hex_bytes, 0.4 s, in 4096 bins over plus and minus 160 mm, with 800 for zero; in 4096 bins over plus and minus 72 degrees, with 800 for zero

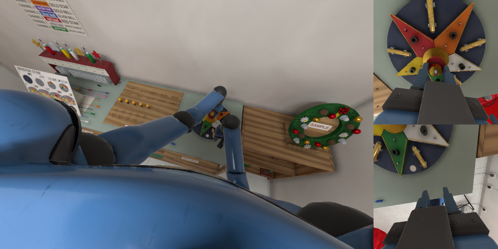R 203 754 276, 0 100 -1, 96 0 -27, 37. L 183 791 486, 0 100 0, 66 0 -75, 38. Base. Camera 881, 0 89 45, 100 0 0

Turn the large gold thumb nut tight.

8008008008008008009A38078008018008052B997E800800800
